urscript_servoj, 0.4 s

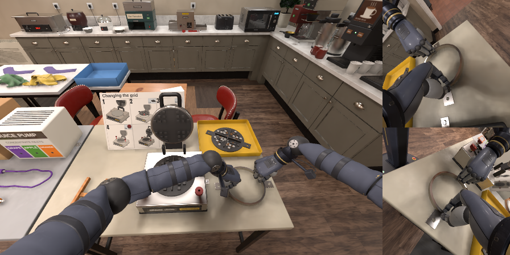R joints 39 61 -59 83 101 -70 -89, 447 -344 817, 2 -10 -99, -14 99 -10, 0, tips 15 40 124, 16 54 126, 6 44 72, -10 40 64, -21 39 58. L joints 49 -1 -79 76 53 -59 -11, 423 -177 817, -1 10 -99, -13 99 10, 0, tips 15 -41 124, 16 -55 125, 6 -44 70, -10 -40 62, -21 -40 56. Torso joints 749. Base. Camera 132 -5 1465, 72 -5 -69, -6 -100 0
servoj([0.6819, 1.0597, -1.0237, 1.4562, 1.7675, -1.2134, -1.5597]) # right
rq_move(255) # right
set_thumb([0.015, 0.040, 0.124]) # right
set_index([0.016, 0.054, 0.126]) # right
set_middle([0.006, 0.044, 0.072]) # right
set_ring([-0.010, 0.040, 0.064]) # right
set_little([-0.021, 0.039, 0.058]) # right
servoj([0.8573, -0.0165, -1.3763, 1.3246, 0.9319, -1.0283, -0.1928]) # left
rq_move(255) # left
set_thumb([0.015, -0.041, 0.124]) # left
set_index([0.016, -0.055, 0.125]) # left
set_middle([0.006, -0.044, 0.070]) # left
set_ring([-0.010, -0.040, 0.062]) # left
set_little([-0.021, -0.040, 0.056]) # left
set_torso([0.749])
set_base([0.000, 0.000, 0.0000])

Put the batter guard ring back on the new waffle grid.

servoj([0.7011, 1.0957, -1.0041, 1.5104, 1.7804, -1.2461, -1.5225]) # right
set_thumb([0.018, 0.061, 0.115]) # right
set_index([0.021, 0.031, 0.115]) # right
set_middle([0.006, 0.044, 0.068]) # right
set_ring([-0.010, 0.040, 0.060]) # right
set_little([-0.020, 0.040, 0.055]) # right
servoj([0.8866, -0.0073, -1.3559, 1.3838, 0.9400, -1.0823, -0.1585]) # left
rq_move(254) # left
set_thumb([0.018, -0.061, 0.115]) # left
set_index([0.021, -0.033, 0.115]) # left
set_middle([0.006, -0.044, 0.066]) # left
set_ring([-0.010, -0.041, 0.058]) # left
set_little([-0.020, -0.041, 0.053]) # left
set_base([0.000, 0.000, -0.0002])
